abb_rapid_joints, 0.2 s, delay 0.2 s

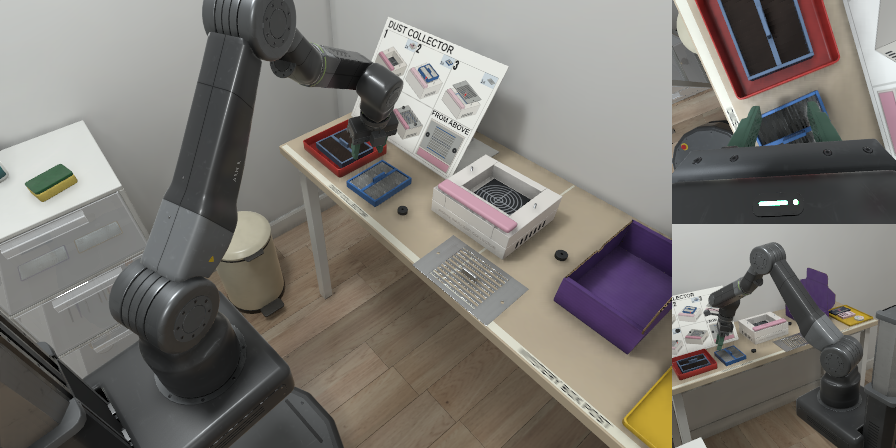R joints -16 52 67 21 51 -62, 669 176 84, 11 32 -94, 92 -39 -2, 57. Torso joints 425. Camera 25 -478 765, 43 55 -72, 73 -68 -7
MoveAbsJ [-16.0,51.7,66.9,20.8,51.4,-62.5], vmax, fine, tool0;
g_MoveTo 57.0;
Set_torso [425.2];

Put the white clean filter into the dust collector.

MoveAbsJ [-9.2,51.9,65.7,28.0,59.8,-91.2], vmax, fine, tool0;
